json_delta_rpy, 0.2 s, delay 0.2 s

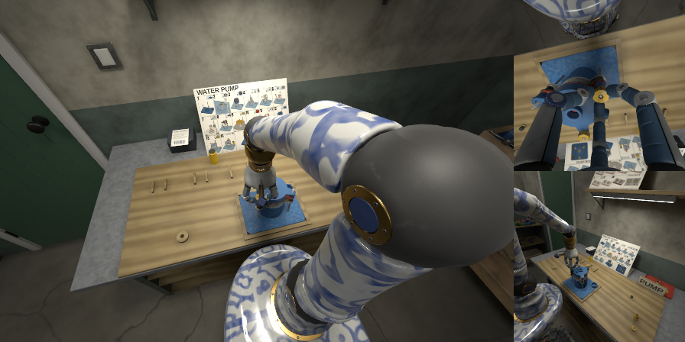R 347 33 169, 1 0 -100, 68 73 1, 19, tips 0 -16 146, 18 10 146, -14 8 146. Base. Camera 15 131 703, 62 -17 -77, -26 -97 0

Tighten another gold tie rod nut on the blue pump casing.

{"arm": {"position": {"x": -1.1, "y": 0.7, "z": 0.0}, "rotation": {"roll": 0.3, "pitch": 0.0, "yaw": -24.0}, "grip": 0.03}}
